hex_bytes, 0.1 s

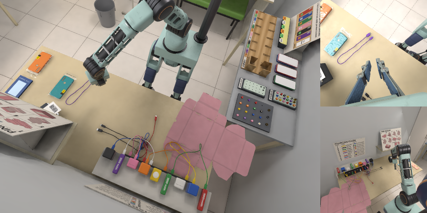R -243 931 516, -13 95 28, 87 -3 49, 22. Base. Camera 1105, 9 92 38, 100 -10 0

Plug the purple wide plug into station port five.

9267BF86177A7FF9BED81800800800
